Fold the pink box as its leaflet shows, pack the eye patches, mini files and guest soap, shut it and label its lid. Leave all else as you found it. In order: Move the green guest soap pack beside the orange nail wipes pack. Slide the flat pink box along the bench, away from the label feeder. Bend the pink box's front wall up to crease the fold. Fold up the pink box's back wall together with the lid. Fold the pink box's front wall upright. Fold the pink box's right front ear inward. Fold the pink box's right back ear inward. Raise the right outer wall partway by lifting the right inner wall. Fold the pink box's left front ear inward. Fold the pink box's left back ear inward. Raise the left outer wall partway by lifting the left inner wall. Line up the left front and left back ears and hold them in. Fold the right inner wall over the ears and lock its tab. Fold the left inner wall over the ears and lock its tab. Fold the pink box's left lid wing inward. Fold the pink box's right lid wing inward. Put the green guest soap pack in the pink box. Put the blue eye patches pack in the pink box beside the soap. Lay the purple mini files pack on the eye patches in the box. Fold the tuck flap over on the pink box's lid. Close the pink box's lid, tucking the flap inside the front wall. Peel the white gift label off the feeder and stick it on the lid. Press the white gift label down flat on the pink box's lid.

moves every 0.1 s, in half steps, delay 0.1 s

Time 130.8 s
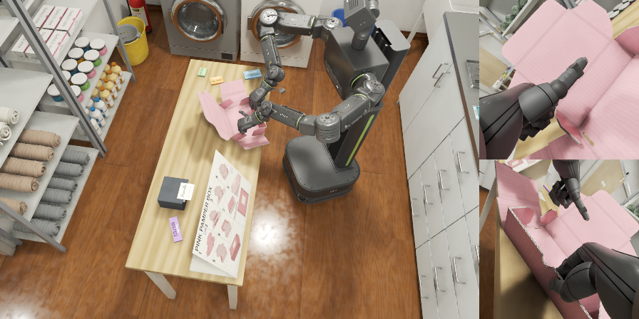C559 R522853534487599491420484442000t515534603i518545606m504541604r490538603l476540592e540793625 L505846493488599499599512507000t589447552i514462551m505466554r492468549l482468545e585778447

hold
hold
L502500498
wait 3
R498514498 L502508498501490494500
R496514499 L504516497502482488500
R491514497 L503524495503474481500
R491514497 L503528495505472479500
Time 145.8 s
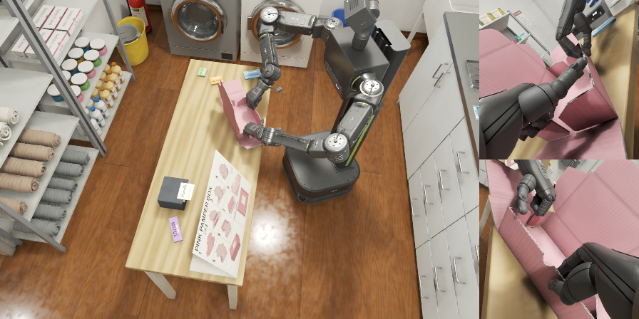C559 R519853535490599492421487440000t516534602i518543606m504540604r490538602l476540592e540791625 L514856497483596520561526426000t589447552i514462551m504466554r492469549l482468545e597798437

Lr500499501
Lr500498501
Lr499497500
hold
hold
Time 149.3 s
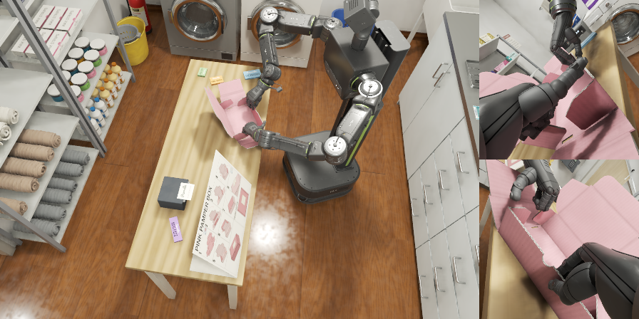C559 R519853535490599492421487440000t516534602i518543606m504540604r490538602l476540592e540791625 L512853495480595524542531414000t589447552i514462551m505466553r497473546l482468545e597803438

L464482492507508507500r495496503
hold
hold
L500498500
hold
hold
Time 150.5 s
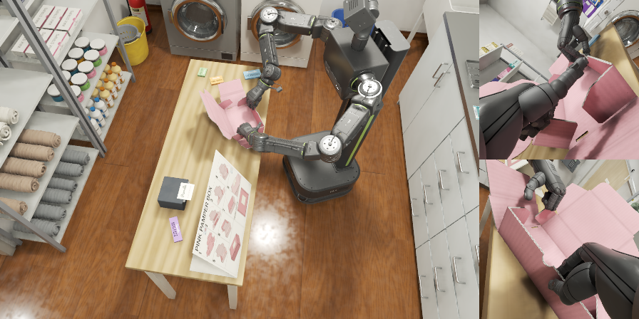C559 R519853535490599492421487440000t516534602i518543606m504540604r490538602l476540592e540791625 L507853494478593529536535414000t589447552i514462551m504466553r492469549l482468545e593806441

L526516510m500500501
L524516508
Rt504537472m500488492 L522516508
L522514508
L522512508
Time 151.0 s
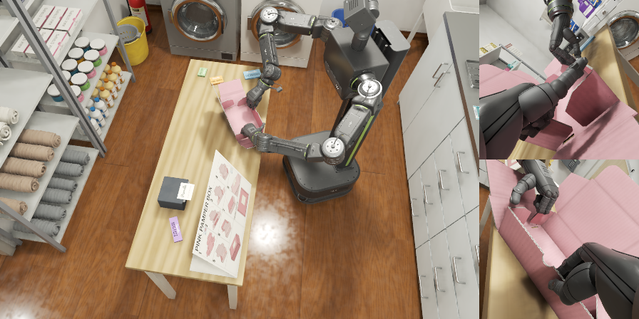C559 R519853535490599492421487440000t516534602i518543606m504540604r490538602l476540592e540791625 L512856496477593529536535414000t589447552i514462551m504466554r492469549l482468545e596807439

L521510507r500499500
L515508506m500500499
Lr500499500
hold
hold
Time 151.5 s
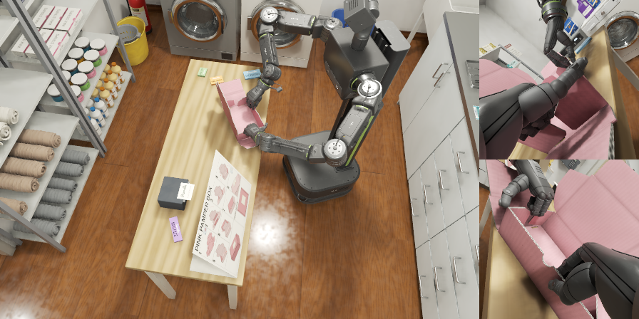C559 R519853535490599492421487440000t516534602i518543606m504540604r490538602l476540592e540791625 L515857497477593529536535414000t589447552i514462551m504466554r492468549l482468545e598808438

Lr499500500
Lr499501500
hold
Lr500501500
Lr501501500
L502500502
Lr501500500
hold
Lr500499500
Lr500498500
Lr499498500
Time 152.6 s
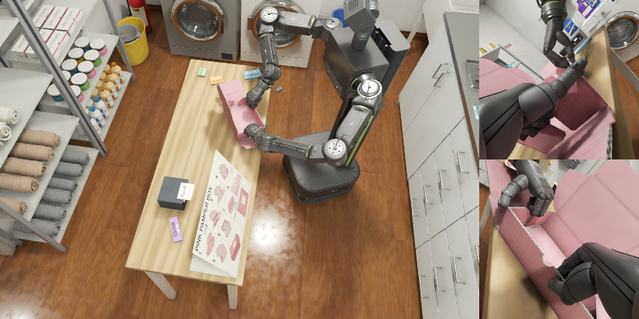C559 R519853535490599492421487440000t516534602i518543606m504540604r490538602l476540592e540791625 L515857497478593529536535414000t589447552i514462551m504466554r492469549l482468545e598808438

hold
Lr498501500
R500500500500500500500 Lr498502501
Lr499503501
Lr501503500
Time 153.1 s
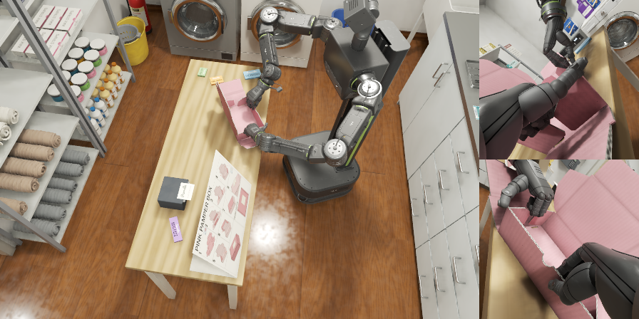C559 R519853535490599492421487440000t516534602i518543606m504540604r490538602l476540592e540791626 L515857497478593529536535414000t589447552i514462551m504466554r490468549l482468546e599808438

Lr502503500
Lr503502500
R502498502 Lr502499499
Lr501496499
Lr499495499
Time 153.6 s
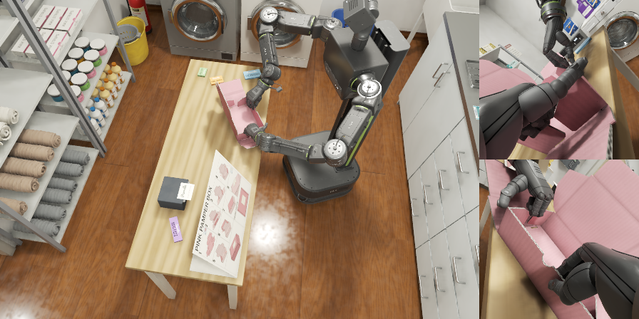C559 R519853535490599492421487440000t516534602i518543606m504540604r490538602l476540592e540791626 L515857497478593529536535414000t589447552i514462551m504466554r493470549l482468546e599808438

Lr497495500
Rt504536475i497473484m500489493 Lr497497501
Rt501518492i499487495m500495498 L500502502r497500503
Rt500499500i500501500m500501500 Lr498504504
R502500500r500501500l500501500 Lr500505502
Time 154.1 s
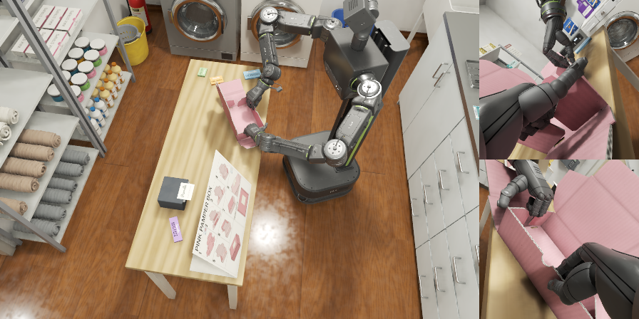C559 R519852535490599492421487440000t517532603i521543606m504540604r490538602l476540592e540791626 L515857497478593529536535414000t589447552i514462551m504466554r490465550l482468546e599808438

Rt498500499i497502500m500502500r500502500l500502500 L502504500r502506499
Rt499500499i500505501m500503500r500503500l500503500 Lr504507497
Rt499498500i500508501m500506501r500506500l500505500 L502506500r506505496
Rt497491501i500511498m500513501r500514500l500515501 Lr505500496
Rt496488502i500514498m500513501l499514500 Lr501494498
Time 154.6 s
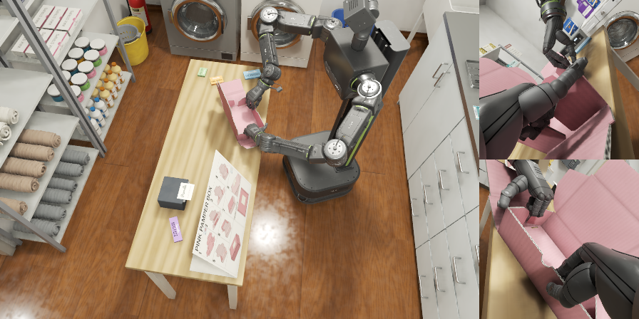C559 R519853535490599492421487440005t516528602i518547607m504545605r490543602l476545592e540791626 L515858497477593529536535414000t589447552i514462551m504466554r495474548l482468545e599808438

Rt497492501i500510498r500513500l500511500 Lr497493503
Rt499498501i500505500m499505500l501506499 L502504502r494493504
Rt500502500 Lr495494504
Lr496495505
Rt500501500 Lr498500505
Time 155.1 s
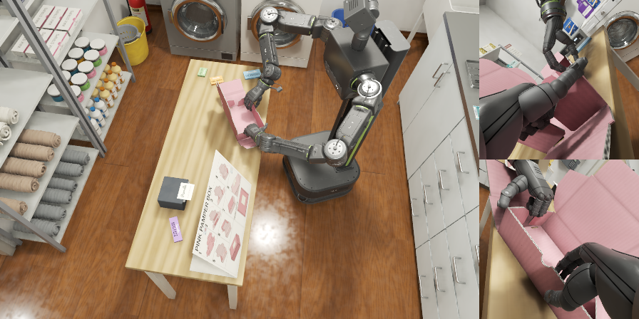C559 R519853535490599492421487440024t513521604i518558605m503558605r490558602l477559592e540791626 L515858497477593529536535414000t589447552i514462550m504466553r490463550l482468545e599808438

Lr500505502
Lr503508497
Lr505508497
Lr506507496
Lr507504494
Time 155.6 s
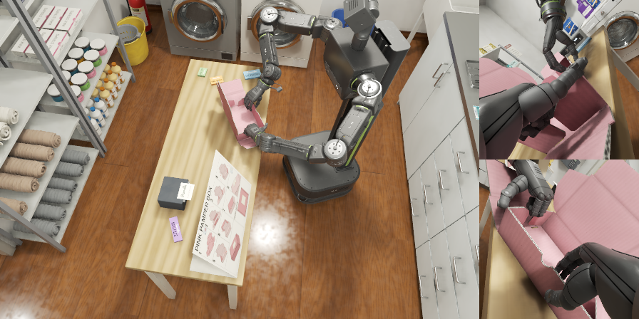C559 R519853535490599492421487440024t513521604i518558605m503558605r490558602l477559592e540791626 L515857497477593529536535414000t589447552i514462550m504466553r493471550l482468545e599808438

Lr504500495
Lr498495498
Lr494494504
R502496502t500498500i500502500m500502500r500502500l500503500 Lr494493504
R502470502502498500500t500492500i500508500m500508500r500508500l500508500 Lr495493504
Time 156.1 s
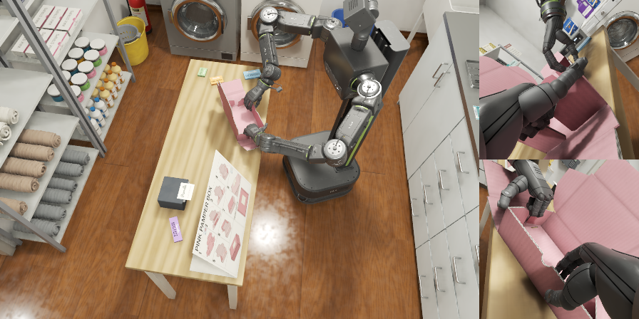C559 R519853535490599492421487440024t513521604i518558605m503558605r490558602l477560592e540791626 L515858497478593529536535414000t589447552i514462550m504466553r492468547l482468545e599808438

R501434504t500487500i500513500m500512500r500512500l500512500 Lr496495505
R491414520507488503500i500510500m500510500 Lr498500506
R480412538509476507500l500505500 Lr501504504
R469432554514466510500e528442556 Lr505507498
R462450561514460512500 Lr505508497
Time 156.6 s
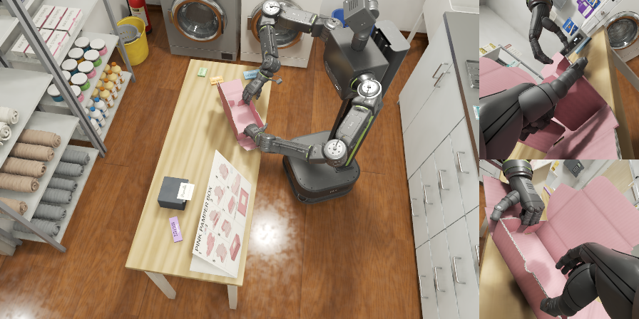C559 R517840538489599495426488434049t513508604i518570605m503570605r490570602l477572592e541784629 L515858497477593529536535414000t589447552i514462550m504466553r489465553l482468546e599808438

R458466564516458513500 Lr506507496
R456472566516458513500 Lr506504494
R456474566516458513500 Lr503500494
R456476566516458513500 Lr497496497
R457478568515458516500 Lr493494502
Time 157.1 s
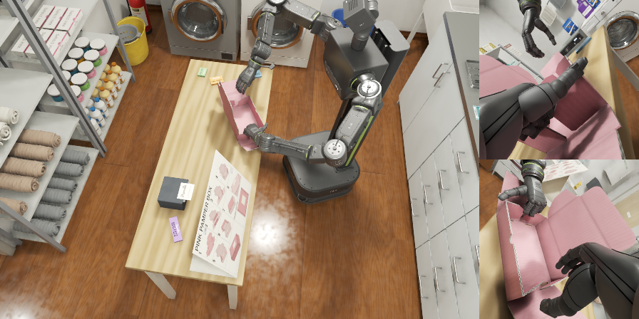C559 R508834551481598501449491415050t513508604i518570605m503570605r490571602l477573592e548777640 L515858497478593529536535414000t589447552i514462550m504466553r496472545l482468546e599809438

R457484568513456516500 Lr494493504
R457492568511456518500e527502538 Lr495494505
R453502569509456519500e521508531 Lr497496506
R451506569508458521500 Lr499499507
R451510569506458521500 Lr502503506
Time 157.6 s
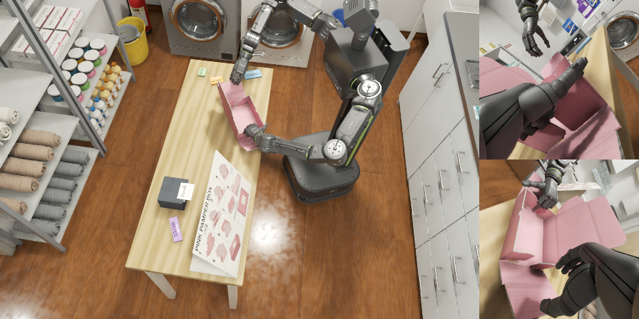C559 R499832564469595502477494403050t513508604i518570605m503570605r490571602l477573592e553776648 L515858497478593529536535414000t589447552i514462550m504466553r489464550l481467547e599808438

R453512569504456522500 Lr504505502
R453514567504456522500 Lr506508497
R451514567504456522500 Lr506506495
R451514567504456522500 Lr505502493
R451514569504456522500 Lr500497491
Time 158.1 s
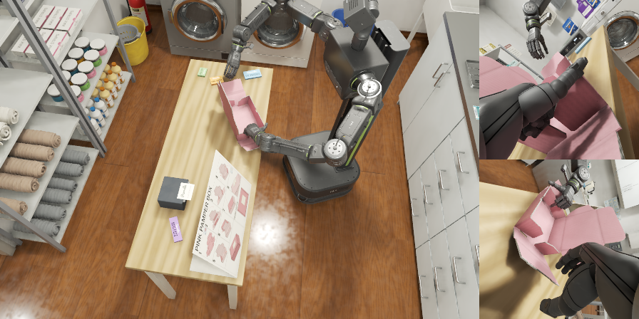C559 R489834578457590493506496400050t513508604i518570605m503571605r490571602l477573592e557783654 L515858497477593529536535414000t589447552i514462550m504466553r496472550l482468545e599808438

R454514567504458522500 Lr496497495
R466510550503466518500 Lr494495500
R481504530 Lr494493504
Lr495495505
Lr498498507
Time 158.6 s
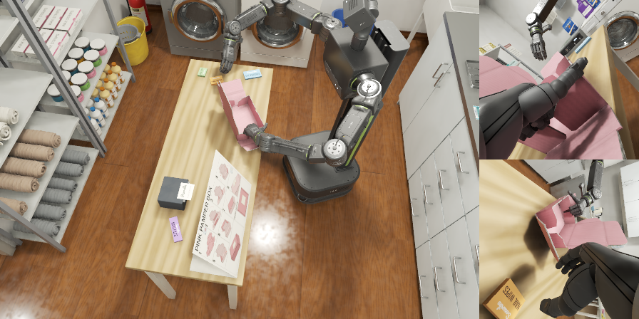C559 R481836588450585484530499404050t513508604i518570605m503571605r490571602l477573592e557789654 L515858497478593529536535414000t589447552i514462550m504466553r490465546l482468546e599808438

Lr500501510
Lr502501508
Lr504503505
Lr505507498
Lr506506496
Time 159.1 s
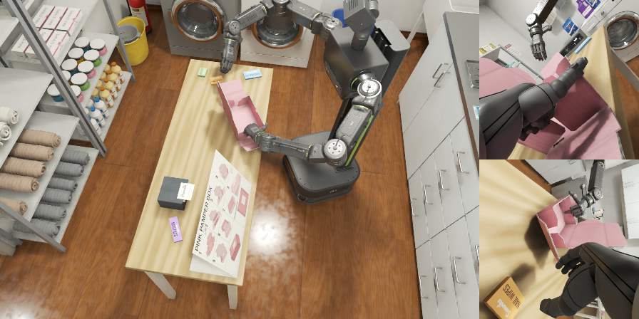C559 R481836588449585484530500405050t513508604i518570605m503571605r490571602l477573592e557789654 L515857497477593529536535414000t589447552i514462550m504466553r492467556l482468546e599808438

Lr504503493
Lr503500495
hold
Lr502500498
hold
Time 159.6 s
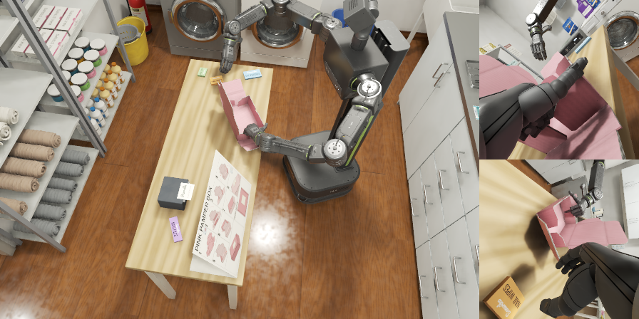C559 R481836588449585484530500405050t513508604i518570605m503571605r490571602l477573592e557789654 L515858497477593529536535414000t589447552i514462550m504466553r497472548l482468545e599808438

R504518497
R505550493e490510491
R507570483e487516486 Lr501499500
R511570470500502500500e487522484
R517548457e485518482
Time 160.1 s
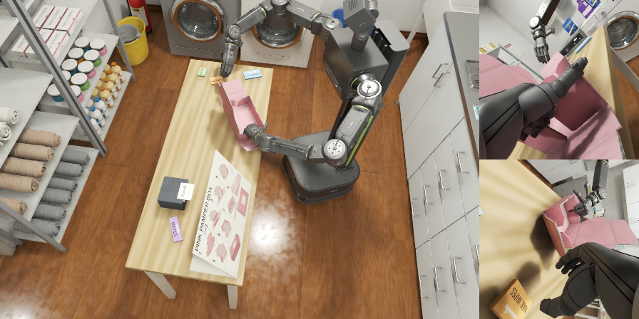C559 R481843586449585484530500405050t513508604i518570605m503571605r490571602l477573592e556790653 L515858497478593529536535414000t589447552i514462550m505466553r497472548l482468545e599809438

R521522446e483504481
R523496443 Li500501501
R522476448 Li500501500r500499501
R520466450
R516462453500498500500m501502500 Li500501500r500499500
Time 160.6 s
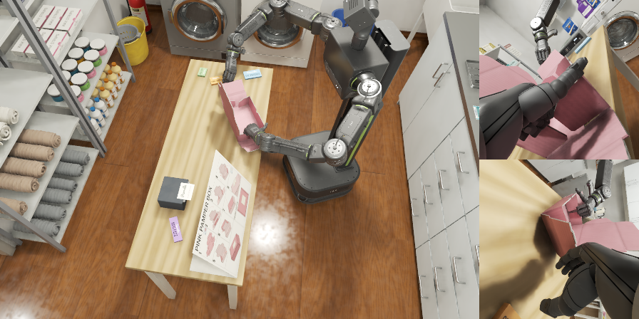C559 R485846577449585484529499404049t513508604i518570605m502569605r490571602l477573592e554791651 L515858497478593529536535414000t589447552i514462550m505466553r497471548l482468545e599808438

R516464451
R518466450498496498500
R518468450496496499500m501501500
R518470450494496499500
R518472448494496499500 Lr501499501
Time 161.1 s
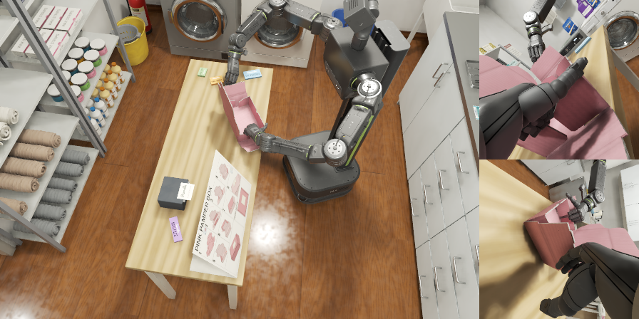C559 R488839567450585482531498405050t513508604i518570605m504571605r490571602l477573592e552788648 L515858497477593529536535414000t589447552i515463550m505465553r497471548l482468545e599808438

R517476446493496497500e484490476
R519484444493496497500e484492476 Li499501500
R521492444494496499500e483490474
R521498444496496499500m500500501e483498474
R521500444496496499500e481496469 Li500501500
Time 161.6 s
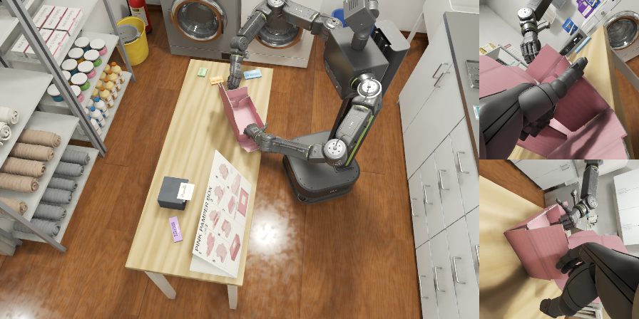C559 R491836557452585477533493406050t513508604i518570605m504571605r490571602l477573592e549786644 L515858497477593529536535414000t589447552i514463550m505465553r497471548l482468545e599808438

R519508446e481504469 Lr500499501
R520516448m500501500e483500470
R518526452
R518530452
R517534459i500503500
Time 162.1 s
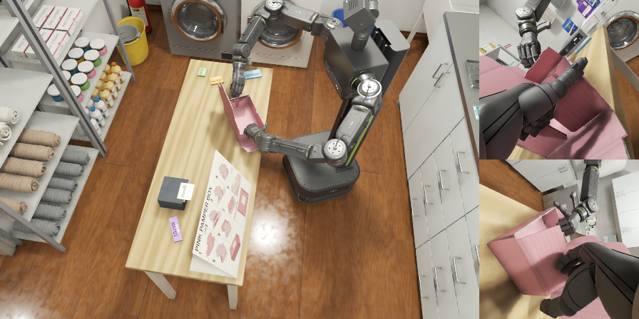C559 R495838547453585475534491407049t513508604i518567605m504571606r490571602l477573592e546786639 L515858497477593528536535414000t589447552i514463550m505465553r497470548l482468545e599808438

R513540469502500502500i500505500 Lr501499501
R511544480502502502500i500507500m499500499
R508546486504504501500 Li500501500
R505548495507504503500i501506501 Lm500501500
R501552506511506504500e490492477
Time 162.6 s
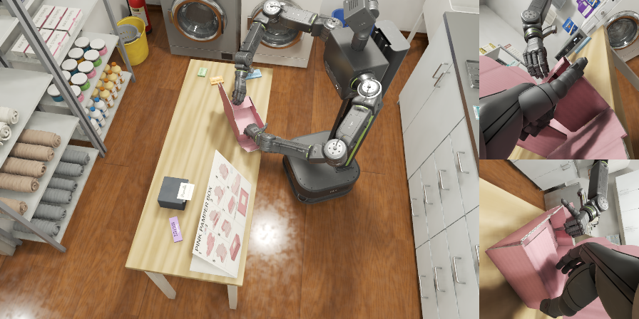C559 R497846542452585477533493406051t513508604i517571605m503571605r490571602l477573592e543787634 L515858497477593529536535414000t589447552i515464550m505465553r497470548l482468545e599808438

R497552519517510505500 Lr500499500
R493552532523514506500i502500500 Li500498502r501502498
R493538532521514507500i502498500
R494522525515510506500i501497500e495476483
Ri501496500
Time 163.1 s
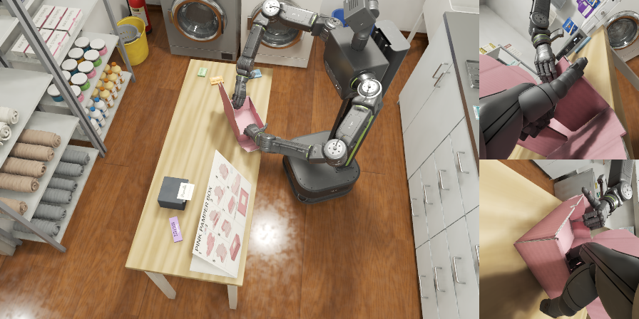C559 R496856546448585490527505404053t513507604i518575605m503572605r490571602l477573592e542782630 L515858497477593529536535414000t589447552i515462551m505466554r498472546l482468545e599808438

Ri500495500m501499501
Rm501498501
Ri500494500
Li499501500r501499500
Ri500494500m500498500
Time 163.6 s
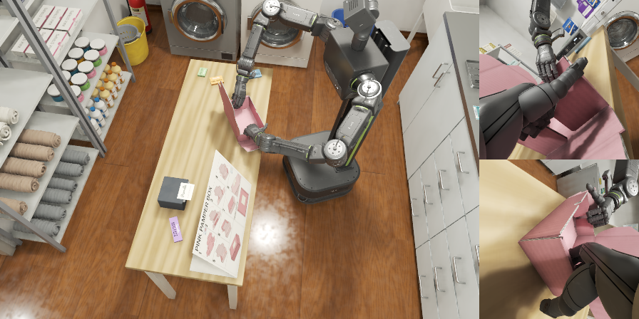C559 R495856547447584492525507403052t513507604i518573605m503571606r490571602l477573592e542781629 L515858497478593529536535414000t589447552i515462551m505466554r498472546l482468545e599808438

Ri500494500m500498500
Ri500494500
Rt500505500i500498500r500496500l500496500
R502500502t500506500i500499500m500500499r500495500l500495500
Rr500495500
R502500502498498500500t500505500i500499500r500495500l500496500
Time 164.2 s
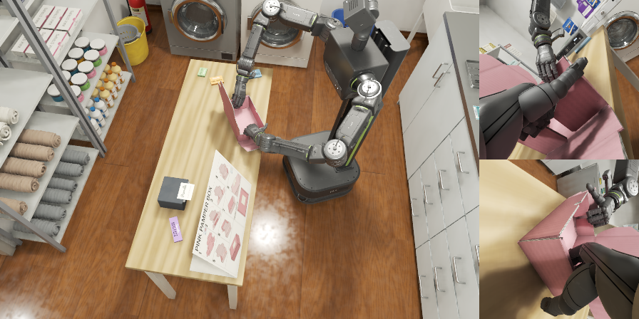C559 R495856547447584492525507403048t513511604i518573605m503571605r490568602l477569592e542781629 L515858497478593529536535414000t589447552i514462551m505466554r498472546l482468545e599808438

Rr500501500l500496500
R502500502498498498500t500504500r500501500l500496500
R504500499498498498500l500496500
Rt500503500l500496500 Lr500499501
R504500499498498500500t500503500l500495500 Li500501500
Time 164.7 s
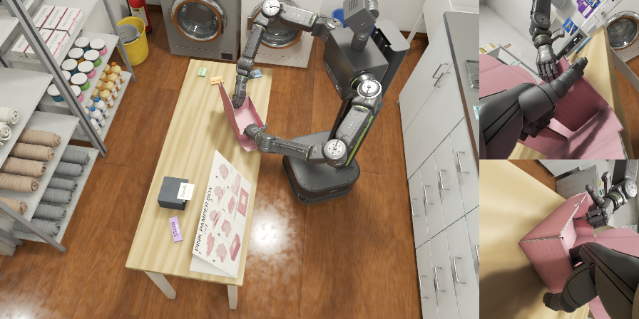C559 R496856547448585491526506404043t513517604i518573605m503571605r489567602l477563592e542782630 L515858497478593529536535414000t589447552i514462551m505466554r498472546l482468545e599808438

R502500500498498500500l500495500
Rt499503500l500495500
R502500502498498498500l501499500
R504500501498498498500t500503500
Rt500503500
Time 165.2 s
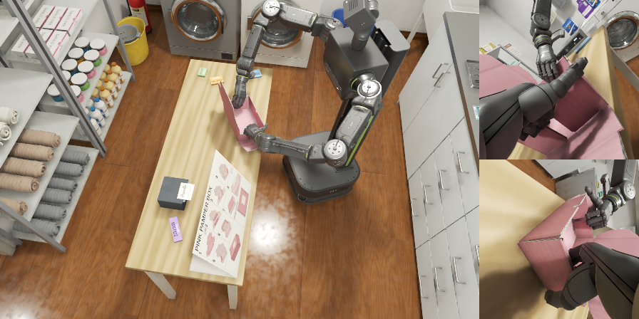C559 R496856546448585489527504404039t512521604i518573605m503571605r490567602l476557592e542783631 L515858497478593529536535414000t589447552i515463550m505466554r497471547l482468545e599808438

R502500502498498500500t500503500
Rt500503500
Rt500503500
Li499501500
Rt500502500
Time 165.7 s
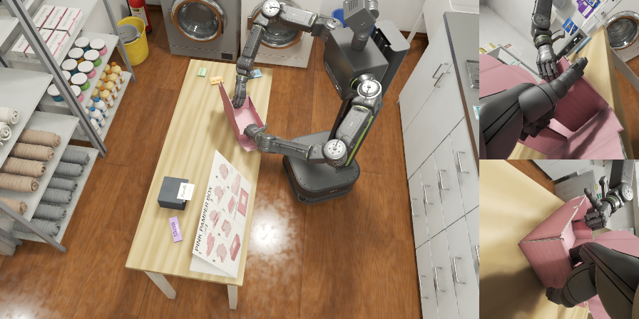C559 R496856546448585487529503404034t513525604i518573605m503571605r490567602l477558592e542785632 L515858497478593529536535414000t589447552i515463550m505466554r497471547l482468545e599808438

Rt500502500 Lr501499501
Rt500502500
Rt500502500
R502500500t500502500
Rt500502500 Lr500499501
Rt500502500
Rt500502500 Li500501500
Rt500502500
Rt499502500
R502500502t499502500
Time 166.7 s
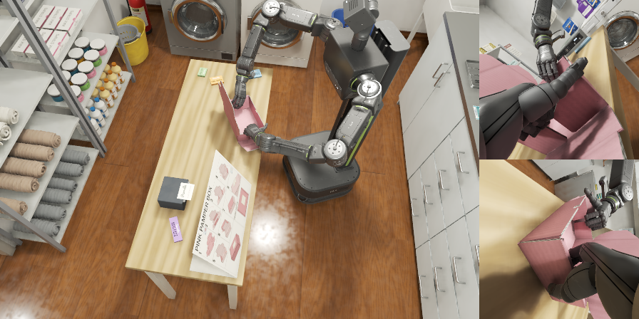C559 R496856546448585487529503404028t513531604i518573605m503571605r490567602l477558592e542785632 L515858497477593529536535414000t589447552i514464550m505466554r497471547l482468545e599808438

Rt500503500
hold
Rt500503500
Rt500503500
Rt501512495i500491500m500496500r500498500l500510500
Rt504528483i500481498m500491499r500496500
Rt507539470i499472495m500487498r500494499 Li499501500
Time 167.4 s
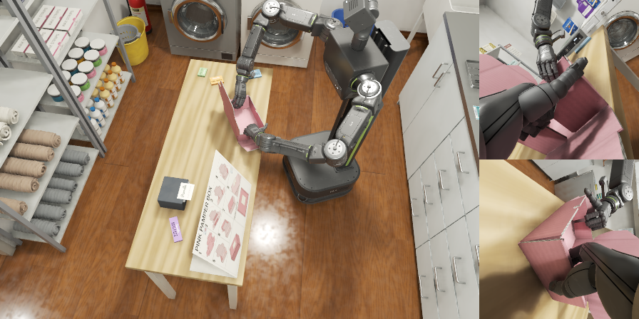C559 R496856546448585487529503404023t513535604i518572605m503570605r490567602l477560592e542785632 L515858497477593529536535414000t589447552i514464550m505466554r497471547l482468545e599808438

Rt507535472l500500499 Lr501499501
Rt507535473i499473494m500487497r500493499l500499500
Rl500498500
Rt506534474i500476494m501489497r501494499l500497500
Rt505530477i500480494m501490498r501493499l500498500 Li500498502r501502499
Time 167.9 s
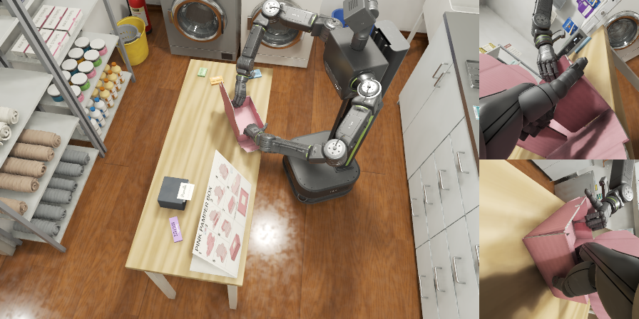C559 R496857547448585487529503404004t514546600i517561605m503562604r489562601l477566592e543785632 L515858497478593529536535414000t589447552i514464550m505465554r497470547l482468545e599808438

Rt505530478l500498500
Rt505530477l500498500 Lr501501499
hold
Li500500501
hold
R502502500
R502506500
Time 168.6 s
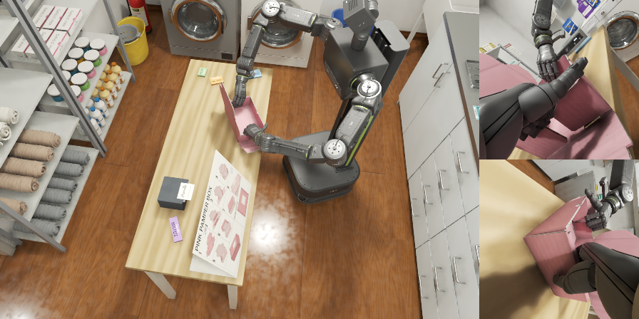C559 R496857547448585487529503404003t513546601i518561605m504562604r490562602l477563592e542785632 L515858497478593529536535414000t589447552i514462551m505466554r498472546l482468545e599808438

R502510500
R502508500t505530477m500490497r500492498
R502508500
hold
hold
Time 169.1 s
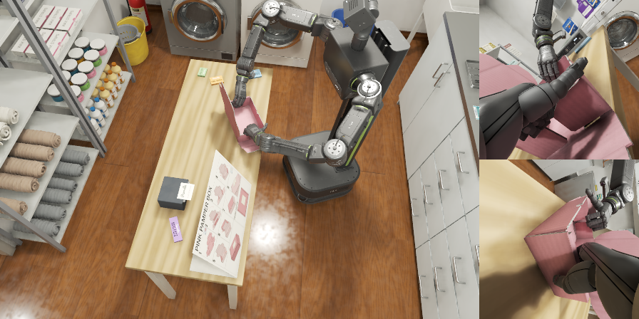C559 R496857546448584487529503404003t513545601i517561605m504562604r489562601l477562592e542785632 L515858497478593529536535414000t589447552i514462551m505466554r498472546l482468545e598809438

R500514502498502511500t505527480i500482495m500491498r501493499l501500500e500502500 Lt501501499l501500500
R502518502493502521500t503521487i500486497m500494499r501494499e501512504
R504522501493502521500t502516491i500489498m500495499r501495499e501516504
R502524500496500515500t502512494i500491498m500496499l500499500e500518502
R502526500t502510495i500493498m500497499r500495499 Ll501499500
